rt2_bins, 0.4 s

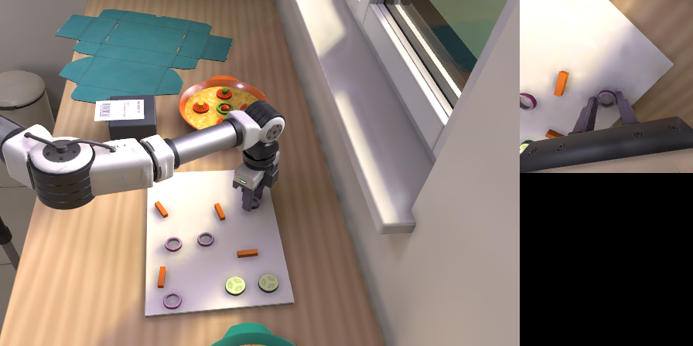R 852 5 26, -1 -1 -100, 50 86 -1, 35. Base. Camera 802 -685 815, 6 70 -71, 100 1 10

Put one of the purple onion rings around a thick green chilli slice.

0 128 129 137 128 128 128 182 128 128 128
